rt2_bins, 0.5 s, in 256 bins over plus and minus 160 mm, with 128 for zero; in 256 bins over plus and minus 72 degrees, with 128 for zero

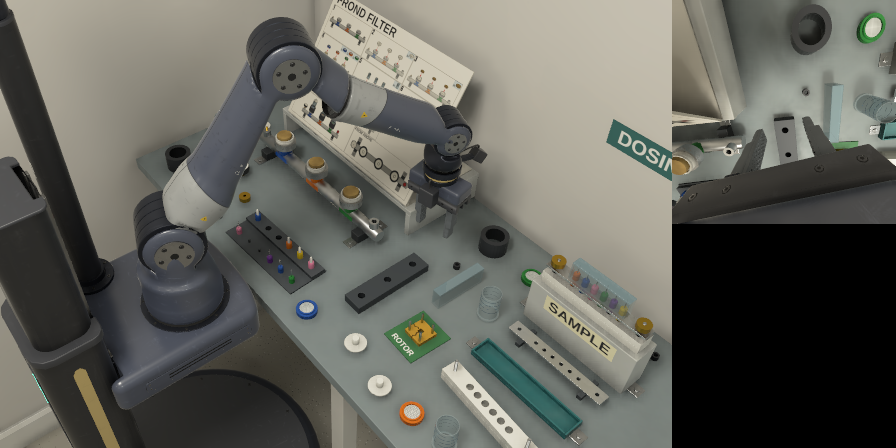R 518 -175 908, -1 0 -100, 18 -98 -1, 54. Base. Camera -233 -850 1892, 43 57 -70, 79 -61 -1

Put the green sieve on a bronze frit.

0 192 42 117 128 128 144 130 128 128 128
